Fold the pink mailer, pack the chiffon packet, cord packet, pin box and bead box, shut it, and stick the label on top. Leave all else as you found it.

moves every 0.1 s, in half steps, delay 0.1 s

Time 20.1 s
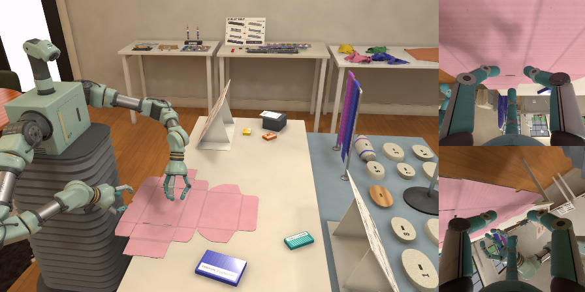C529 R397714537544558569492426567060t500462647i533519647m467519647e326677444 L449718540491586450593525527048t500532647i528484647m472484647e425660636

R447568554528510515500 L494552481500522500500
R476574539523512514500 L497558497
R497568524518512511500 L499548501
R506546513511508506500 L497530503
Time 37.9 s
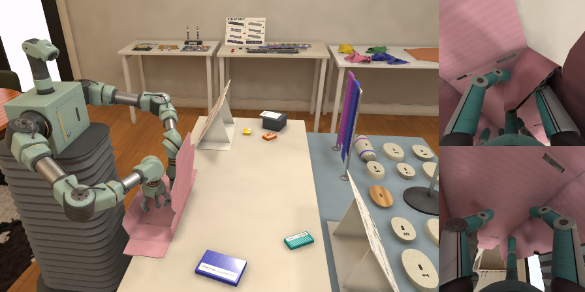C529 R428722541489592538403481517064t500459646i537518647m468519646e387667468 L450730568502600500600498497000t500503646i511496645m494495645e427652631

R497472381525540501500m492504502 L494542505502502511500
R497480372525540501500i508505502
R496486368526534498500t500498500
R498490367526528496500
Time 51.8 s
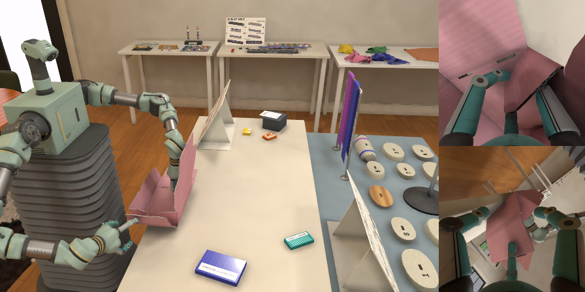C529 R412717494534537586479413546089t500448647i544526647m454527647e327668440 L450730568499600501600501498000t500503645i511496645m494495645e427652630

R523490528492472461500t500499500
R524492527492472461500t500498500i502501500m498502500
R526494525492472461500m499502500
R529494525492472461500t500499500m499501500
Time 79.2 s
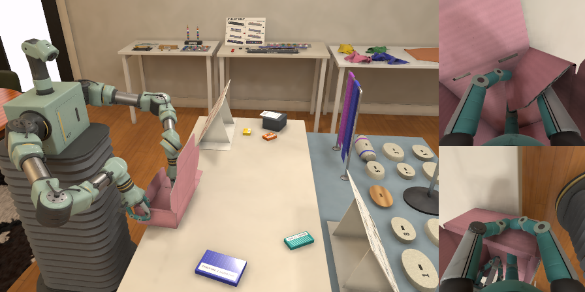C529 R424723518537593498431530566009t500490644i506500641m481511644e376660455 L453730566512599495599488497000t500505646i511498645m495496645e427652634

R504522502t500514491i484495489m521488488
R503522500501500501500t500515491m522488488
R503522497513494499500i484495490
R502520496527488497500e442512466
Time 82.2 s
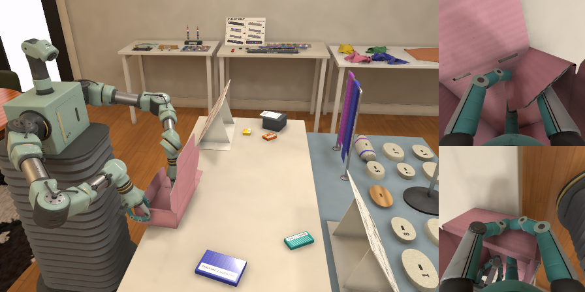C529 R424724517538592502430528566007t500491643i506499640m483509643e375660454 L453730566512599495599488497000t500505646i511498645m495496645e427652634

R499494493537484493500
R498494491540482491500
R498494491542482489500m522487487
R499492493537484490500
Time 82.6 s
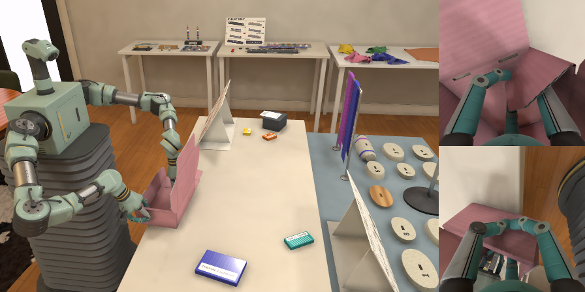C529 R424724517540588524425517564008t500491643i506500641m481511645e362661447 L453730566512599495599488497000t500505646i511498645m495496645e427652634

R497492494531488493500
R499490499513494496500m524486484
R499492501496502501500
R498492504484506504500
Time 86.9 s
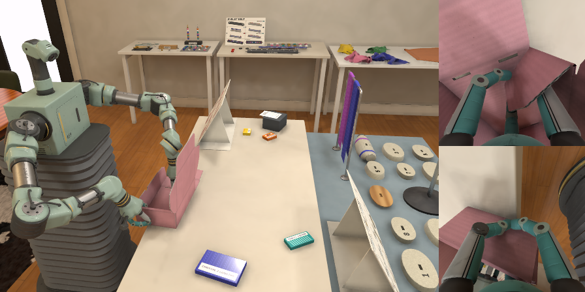C529 R424729517540589522425518564004t500493644i505501642m484509646e362662447 L453730566512599495599488497000t500505646i511498645m495496645e427652634

R502494509467514506500i479490485m524487483
Rm523487484
R501496504493504501500
Re507492502
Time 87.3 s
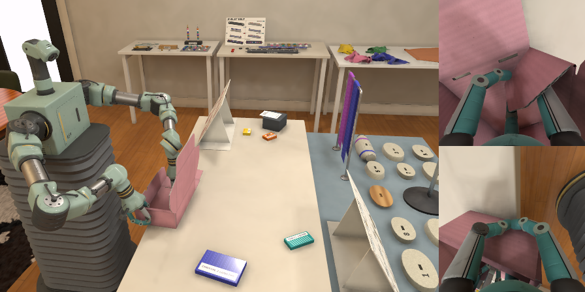C529 R424729517538593501430528566003t500493644i505502643m485508645e374662454 L453730566512599495599488496000t500505646i511498645m495496645e427652634

Rt500512494i486493492m516491491
Ri486494492m515492491
hold
R501498501t500514491i484493489m518490489
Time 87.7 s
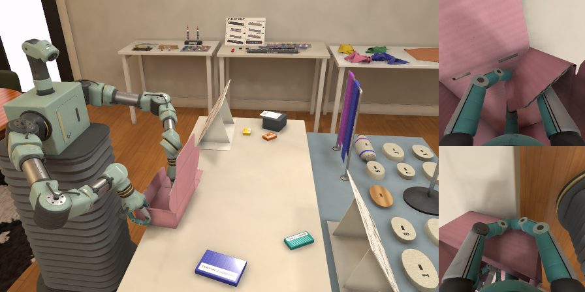C529 R424728517538593500430528566004t500493645i505501643m485508645e374661454 L453730566512599495599488497000t500505646i511498645m495496645e427652634

Rt500516489i481491486m521488486 L490534509500502506500t500492495i488503495m509506494
Rt500518488i479490484m523487484 L487522515501506507500t500502499i496498499m500501499
Rt500515491i483491488m519489488 L483508520502508509500t500512500i505494501m490495501
Rt500516489i481490485m522488485 L482494525504510507500t500514501i507492502m488493502
Rt500517488i480489484m523487484 L479470525504508507500t500515502i509491504m488491503
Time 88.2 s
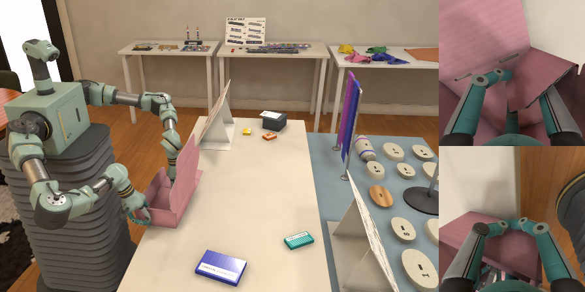C529 R424729517538593501430528566003t500493645i505502643m485508645e374661454 L452730567510599495599490494003t500509645i512499643m492497644e427652635

Rt500512493i486493491m516491491 L476444522501508504500t500510501i508490504m489492503
Rm515491491 L474418519t500503500i504494501m495496501
Rt500512493 L472402517t500499500i499499500m500500501
L474402507494496505500t500495500i495503499m504503500
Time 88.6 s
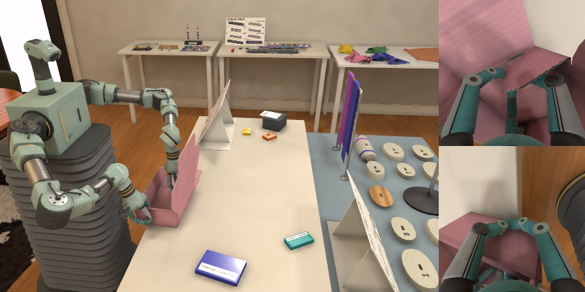C529 R425728517538593501430528566004t500493645i505501643m485508645e374661454 L449723571507600497599492489031t500523646i520488647m480488647e427646639

L482412489485488511500m505503500
L483428461475480517500t500495500i495503500m505503500
L483440431469474520500t500499500i500501500m502501499
L476450405468472521500t500496499i495503498m506503497
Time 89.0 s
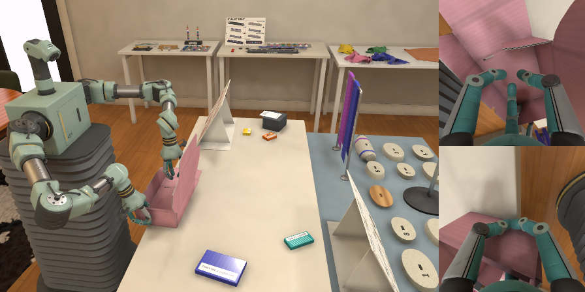C529 R424728517538593501430528566004t500493645i505501643m485508645e374661454 L445708569503599490600496495021t500518646i516490647m484491647e427639643

L474458388468472521500t500499500i500501500m501500500
L473470381468474518500t500496499i495503498m505503498
L472484380469476517500t500493497i491505496m509505496
L473496378474478516500t500490495i487507493m513507493
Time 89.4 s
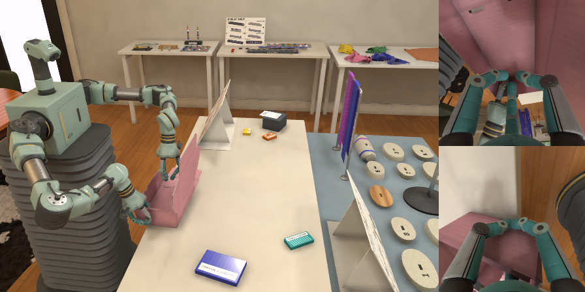C529 R424729517538593501430528566004t500493645i505501643m485508645e374661454 L442700551494596472599509511014t500515646i513492646m488493646e428643636

L477506377477482513500t500501501i501499501m499499501
L480516375478484512500t500506503i506496504m493496504
L483526375480484510500
L486526402484486509500
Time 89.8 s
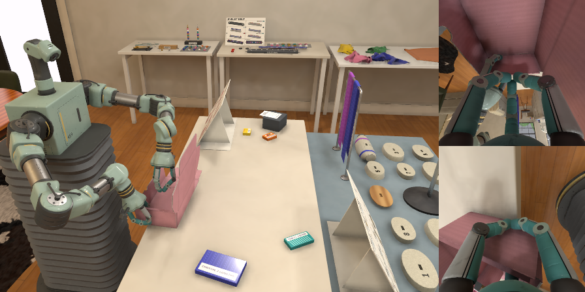C529 R424729517538593501430528566004t500493645i505501643m485508645e374661454 L438701529490590457596520520007t500513645i510494645m491495645e426651623

L491516443
L497504481
hold
hold
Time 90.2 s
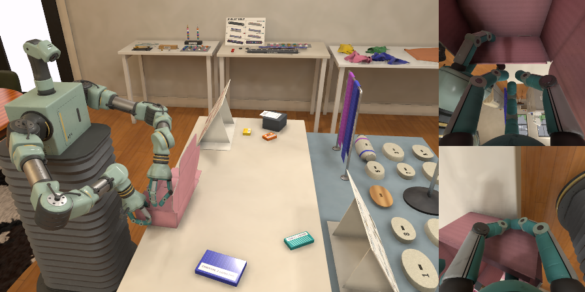C529 R424729517538593501430528566004t500493645i505501643m485508645e374661454 L436704516489586451594525524014t500515646i513493647m487493646e424656613

hold
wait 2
L498498504
hold
hold
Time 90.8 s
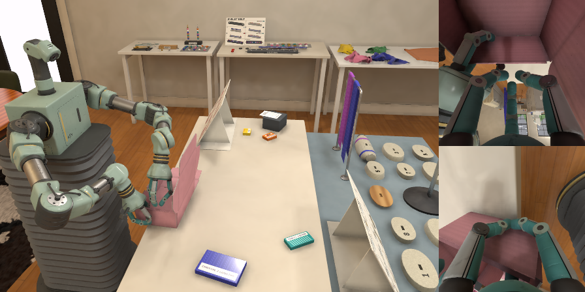C529 R424729517538593501430528566004t500493645i505501643m485508645e374661454 L437704516490586451594525524014t500515646i513492647m487493646e424657613

hold
L497500503
L497514506
L497530508500498500500
R497500503 L498536510
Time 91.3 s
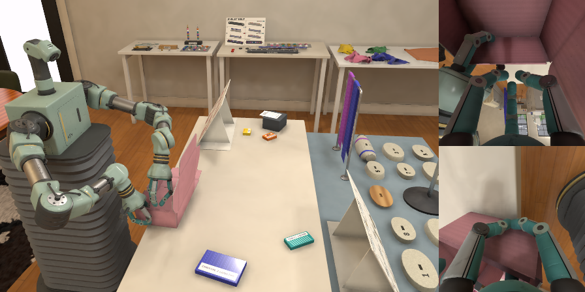C529 R424729517538593501430528566004t500493645i505501643m485508645e374661454 L437705516490586451594525524014t500515646i513492647m487493646e424657613

R497504503 L500528508
R497508503 L498520507499498499500
R499510501t500514491i484493489m518490489 L498524507
R499514501t500516490i482491487m521489487 L498528504t500501501i503502501
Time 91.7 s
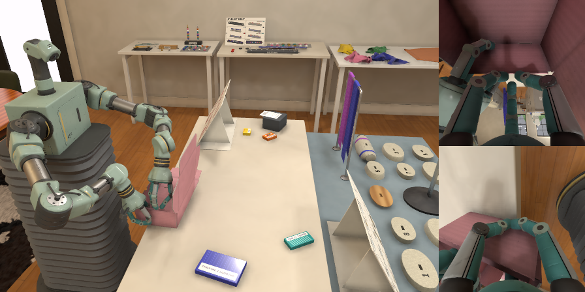C529 R424729517538592500430528566004t500492645i505501643m485508645e374661454 L437709518490586450593525525012t500514646i510491646m487493646e423660615

R500516503t500518488i480490485m523488485 L498530504t500502502i505502502
R500516503 L499526501t500503502i508501503
Lt500501500i511500505
Rm522489486 Li514499507
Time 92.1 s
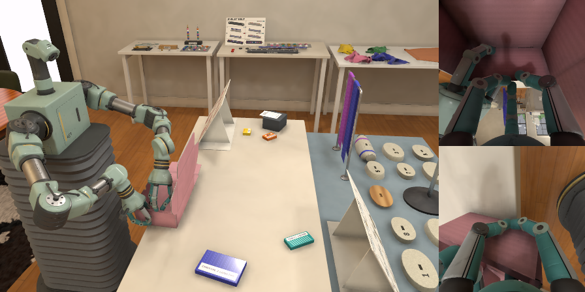C529 R424729517539592501431529566003t500492645i505500642m486506644e374662454 L436712518491586450594525525010t500515647i504492642m487493647e423662615

Li512500506
Lt500499500i503500501
L499506501i498500499
R499514501 L500510503i496500498
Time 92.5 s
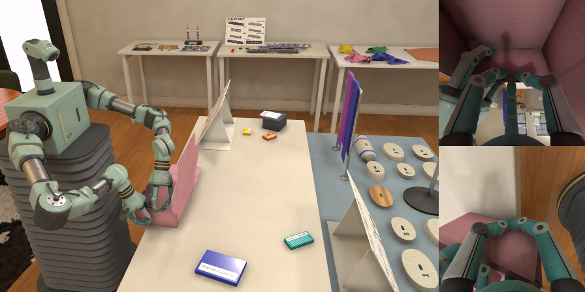C529 R424729517539592501430529566003t500492645i505500642m486506644e374662454 L437713518491586450593525525016t500515647i517493648m488492646e422663615

R499516501 L500516506m499500502
R499518501 L500520506
L500522506m499501502
R499518501 L500514503
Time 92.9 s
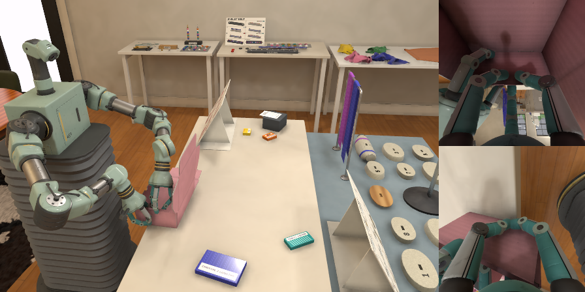C529 R424729517539592501430529566003t500492645i505500642m486507643e374662454 L437715519491586450593525525017t500515647i514493647m484490649e422664616

Li499499500m504503498
hold
Lm505503497
Li499499500
Lm506504497
L500502503i498498500m507504497
R499518501 L500506503m507504496
R499520501 L500510506m508504496
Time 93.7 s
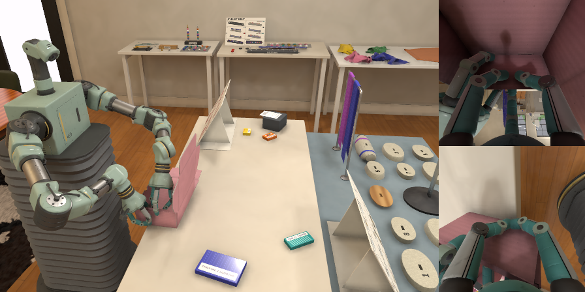C529 R424730517539592501430529566003t500492645i505500642m486506643e374662454 L437717519491586450593525525016t500515647i514493646m484491648e422664616

L500512506m509505496
Re504504504
L501508504m510505495
Lm511506495
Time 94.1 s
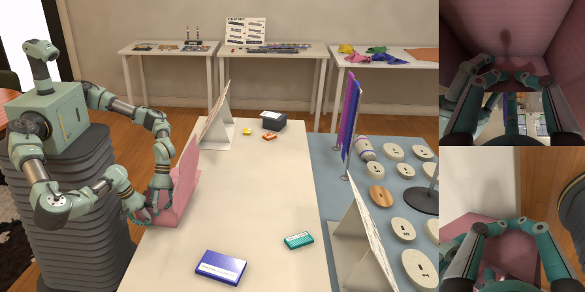C529 R424730517539592501431529566003t500492645i505500642m486506643e374662454 L436718519491586450594525525016t500515647i513493646m483491648e422665616

Lm512506495
Lm513506494
L501502504i499498501m513507494
L500486500m514507494
L499468499
L497452494i498497500m515508493
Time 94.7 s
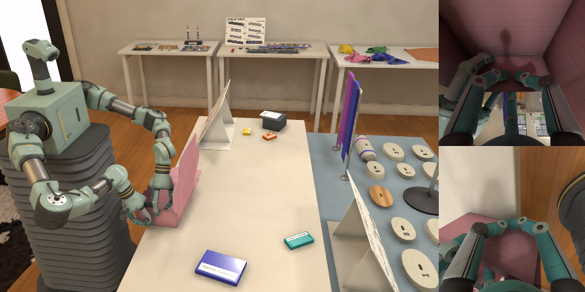C529 R424730517539592501431529566003t500492645i505500642m486506643e374661454 L437717519491586450593525525017t500515647i514493647m484491648e422665616

R497520500 L498440491
L499444493i496497498m514508492
L497464497i494497498
R496516501i480492486 L499492501m495498502
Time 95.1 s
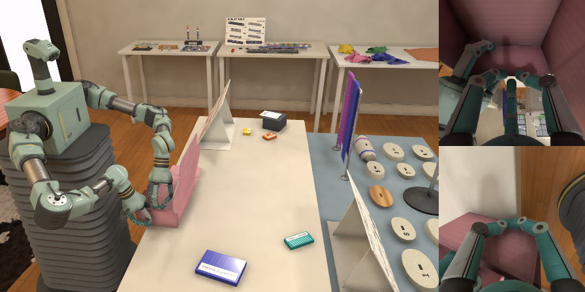C529 R425730517539592501431529566003t500492645i505499642m486505643e374661454 L437709518491586450593525526008t500515647i514491647m497498642e423660615

L500512506i499501500m490495505
R497514500 L501520507i502503500m490495505
R496512501 L501522507
R496510501 L500526506
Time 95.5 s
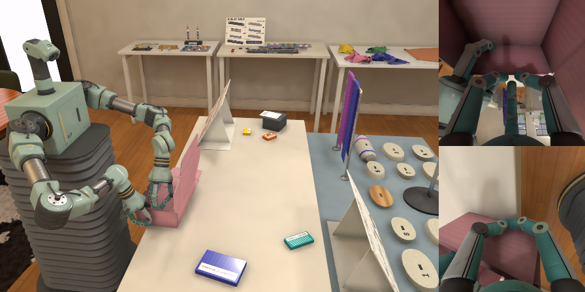C529 R425730518539592501430529566003t500492645i505499642m486506643e374661454 L437710518491586450593525525011t500514646i510491646m489494646e423660615

L498528504t500502501i504502502
R497510500 Li506502503
L500518503i510501505
Li512500506
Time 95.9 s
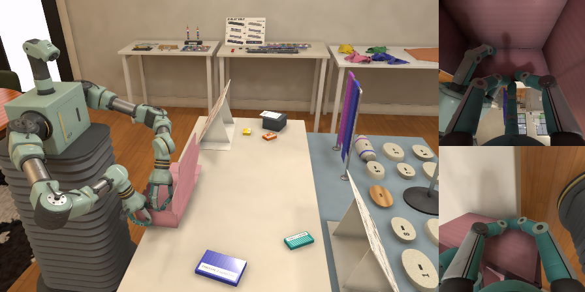C529 R425730517539592501431529566003t500492645i505500642m486505643e374661454 L437712519490586450593525525010t500515647i505492643m487493646e423662616

R496510501 Li506500503
Li501500500
Li498500499m499500502
R496512501 L498514504
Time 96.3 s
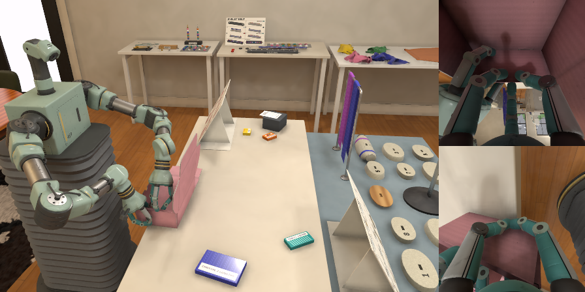C529 R425730517539592501430529566003t500492645i505500642m486506643e374661454 L437713519491586449593525525015t500515647i515493648m488493645e423663616

R496514501 L500520506m498500502
R496516501 L500528508i499500499
R496518501 L500532508
L500532506
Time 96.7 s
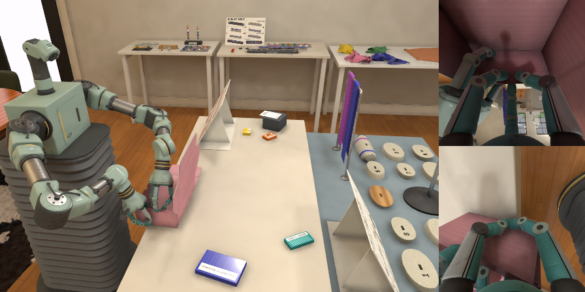C529 R425730517539592501431529566003t500492645i505500642m486505643e374661454 L437714519491585449594525525017t500515647i513492647m484490647e422663617

R497518500 Lm505503500
L500506503503500500500m508504498
Lm508504497
Lm508505496
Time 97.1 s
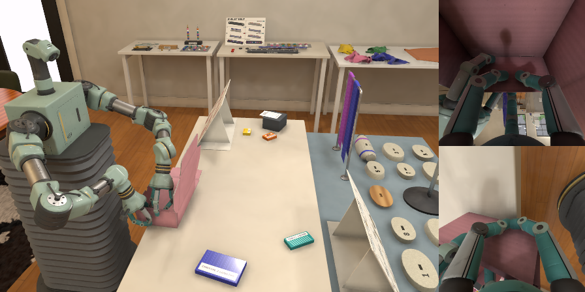C529 R425730518539592501430529566003t500492645i505500642m485506643e374662454 L437718519491586450593525525018t500515647i513492646m482490649e422665616

L501496504m509505496
L500480503m510505495
L500458500m511505495
L499440499m511505494
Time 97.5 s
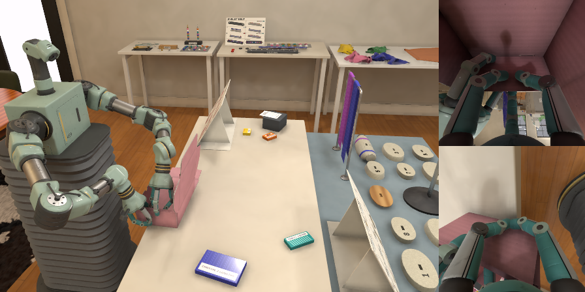C529 R425730518539592501430529566003t500492645i505499642m485506643e374662454 L437717519490586451593525526017t500515647i513492646m483491649e422665616

L499434496m511505494
L498454489m509504495
L497482481m498499501
L496506484m494497503
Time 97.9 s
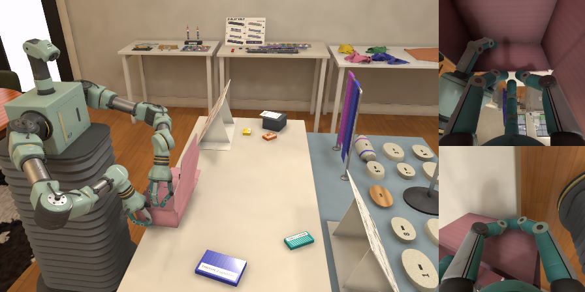C529 R425730518539592501430529566003t500492645i505499642m486506643e374662454 L437708518491586451593525526010t500516647i513492647m494496643e423659615

L498514491
L499516499m496498502
L499518501
L497522503
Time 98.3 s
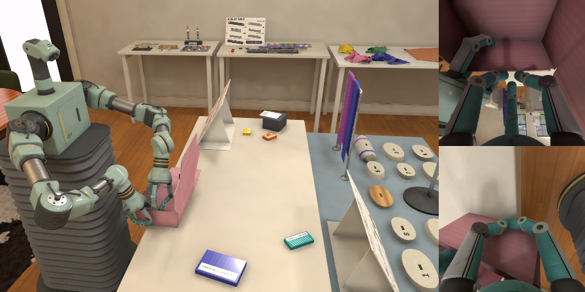C529 R425730518539592501430529566003t500492645i505499642m486506643e374662454 L436709516491586450594525525013t500513646i513492646m488493646e423659613

L496528504
L497532506t500504502i502501501
L495534507t500506503i503502501
L495534507t500507504i504503502
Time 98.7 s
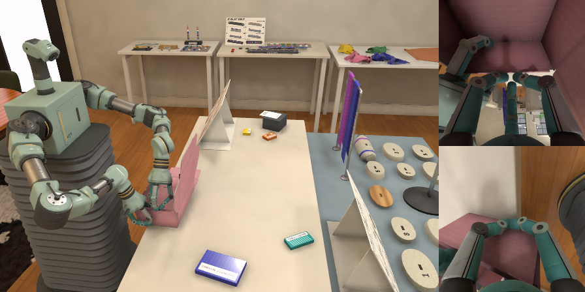C529 R425730518539592501431529566003t500492645i505499642m486506643e374662454 L437710516492586449594524525010t500510644i510490645m487493647e423660613

Lt500509505i505503502
Lt500511505i506503502
Lt500512506i508503502
Lt500513506
L493534507t500514507i509504503
L493536507t500516507i510504503
L492538510t500517508i511505503
L492542510t500518508i512505503
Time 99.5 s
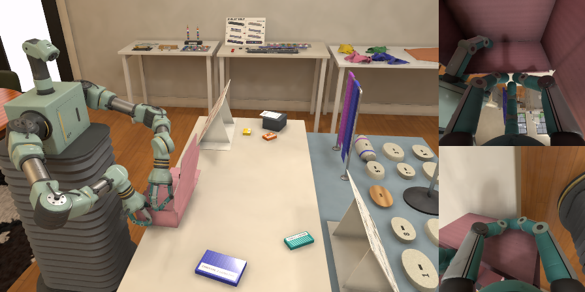C529 R425730518539592501431529566003t500492645i505499642m486506643e374662454 L437710516492586449594524525009t500510643i509491645m487493647e423661613

L494544511t500519508i513505503
L494548511t500520508i514505503
L494550511t500521509i515506504
Lt500522509
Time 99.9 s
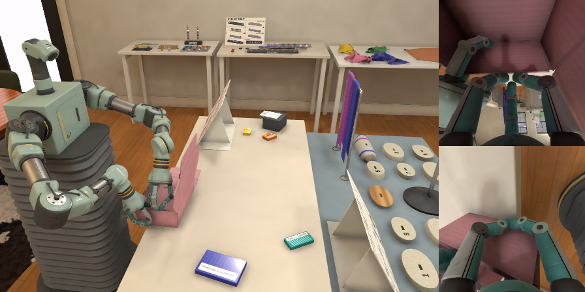C529 R425730518539592501431529566003t500492645i505499642m486506643e374662454 L437710516492585448594524525009t500510644i509491645m487493647e423661614

L494550511t500523509i516506504
Lt500525509i517507504
Li518507504
Lt500526509i519507504
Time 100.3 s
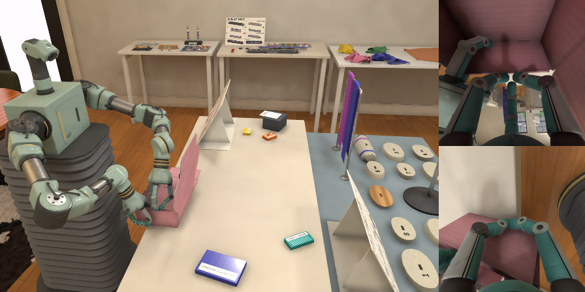C529 R425730518539592501431529566003t500492645i505499642m486506643e374662454 L437710516492585448594524525009t500510644i509491646m487493647e423661614

L494550511504500504500t500526509i520507504
L495550513497500506500t500527510i521508504
L497550514488500508500i522508504
L497550514480500510500t500527509i522507504
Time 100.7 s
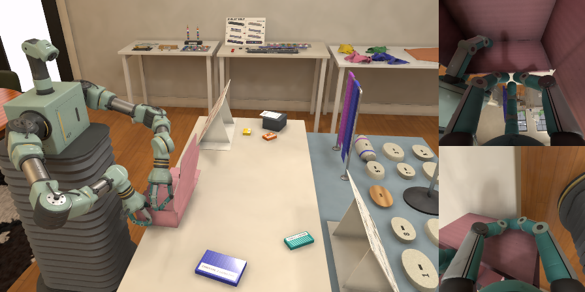C529 R425730518539592501431529566003t500492645i505499642m486506643e374662454 L437710516492584446594525524009t500511644i509492645m487493647e423662615

L498552513478500512500t500527509i523507504
L497554511480500510500
L497554511483500511500t500528509i524506504
L497554508490500507500i525506505
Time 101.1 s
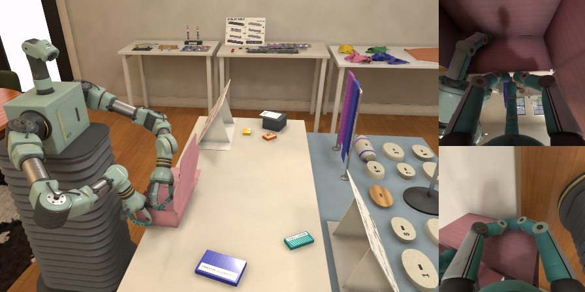C529 R425730518539592501431529566003t500492645i505499642m486506643e374662454 L437710517489574433593531519010t500511645i510493645m487493647e421669621

L495554507i526506505
L496554504
Li527506505
Lt500529509i528506505
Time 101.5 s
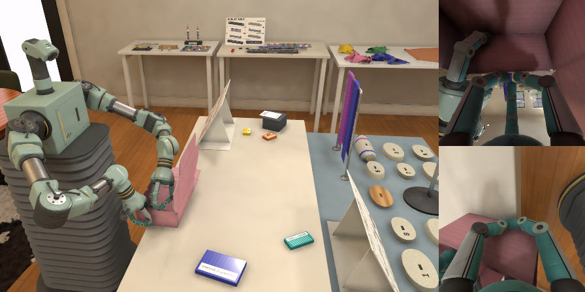C529 R425730518539592500431529566003t500492645i505499642m486506643e374662454 L437710517488569429593533517010t500511645i509493645m487493647e420673624

Li529506505
hold
Li530506505
Li531506505
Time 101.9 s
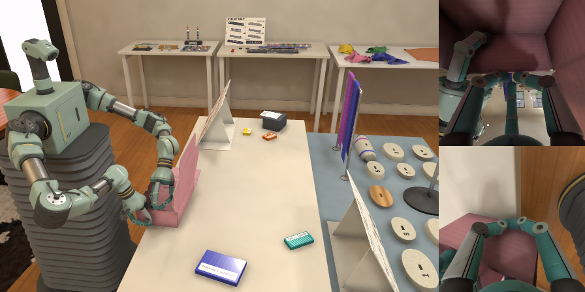C529 R425730518539592500431529566003t500492645i505499642m486506643e374662454 L437710517488569429593533517010t500511645i510493645m487493647e420673624

Lt500530509i532506505
hold
Li533505505
Rt500518490i482493488m520491489 L496550504
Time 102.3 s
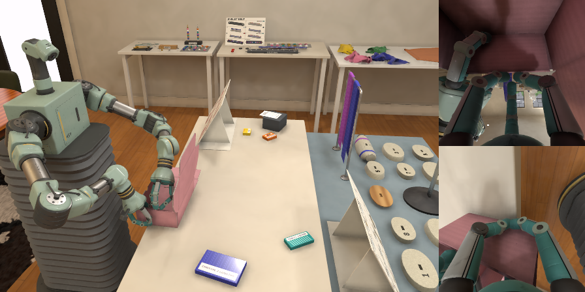C529 R425730518539592500431529566003t500492645i505499642m486506643e374662454 L437710517488569429593534517010t500511645i510493646m487493647e420673624

R496512498t500516491i483494490m518492490 L496542504i534505504
R496510498t500515492i485495491m517492491 L496534504i535505504
R497506500m516493492 L497526506t500530508i535504505
R493504498500498503500t500514492i486495492 L496520504506498503500
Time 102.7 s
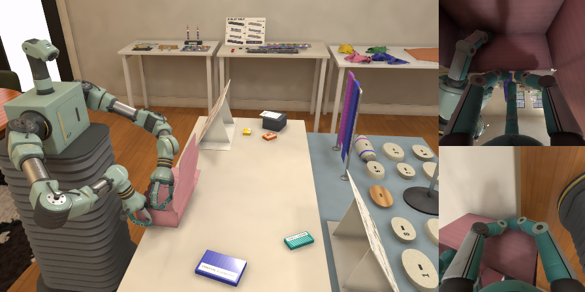C529 R425730518539592501431529566004t500491645i505499642m485506644e374662454 L436709517487570430592534517012t500514646i513496645m487493647e420673624

R483504496500494503500m516493492 L487522504506492503500t500527506i533501505
R475506493500490503500i487495492m515493492 L480524502504490502500t500524505i532500505
Rt500513493i487495492 L480528505504490502500t500519504
Rm517495491 Lt500502501i506492504m502501499
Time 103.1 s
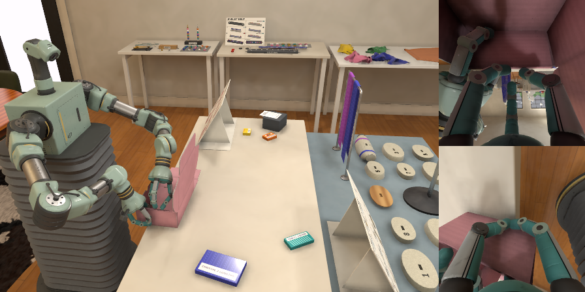C529 R424730517539592502428529563004t500492645i505501643m483504644e373661454 L435708517490570429592534520025t500524649i522503646m487493647e420672625

R486504497m518496492 Lt500490497i489493499m506504497
Lt500486495i471499491m511506494
Lt500488495i470505489m513507493
R496502501t500509495i491496495m512497495 L496502498504500502500t500493497i485505493m507504496
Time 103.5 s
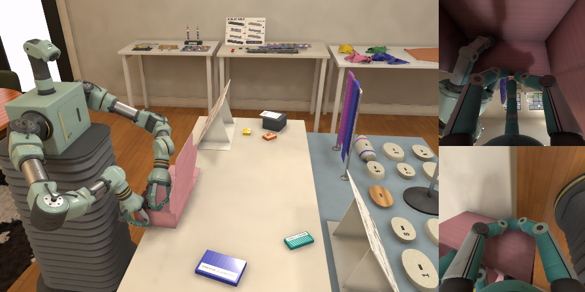C529 R422730517538592502427528563004t500492645i505501643m483504644e372661452 L434712518491571431591534523004t500511644i512497644m495497643e420674626

R501494507497498500500t500502499i498498499m504499499 L501480501514502498500t500509502i504495501m492496502
R508488512496498501500t500499500i501500500m500501500 L507464505526502496500t500529505i524483505m472484506
R511484509495500507500t500498500i502500500m499502500 L510454505533502494500t500541503i538475504m460477505
R510486505497500511500t500500499i500499499m501500499 L508454515534500496500t500532501i533480502m465480502
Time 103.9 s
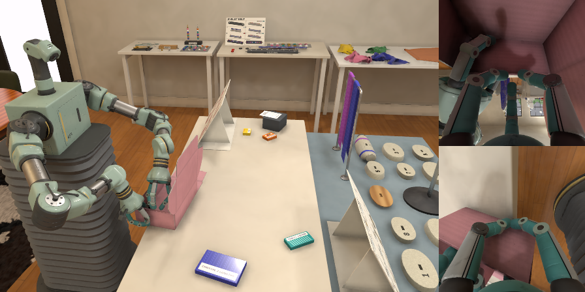C529 R423729517538593501427529562008t500490646i506502643m481504645e373661453 L435709518491577437592531525034t500528648i521489646m480489647e421670623

R504488502498502515500t500499499i501500499m500501499 L504454537523496498500t500519499
R504490502499500517500t500495500i505503501m497503500 L498452564510494499500t500508499
R508490503499502517500t500486501i515510503m488511501 L494454589497492500500
R514492503498502518500t500490501i509507503m495508501 L491460603490492501500
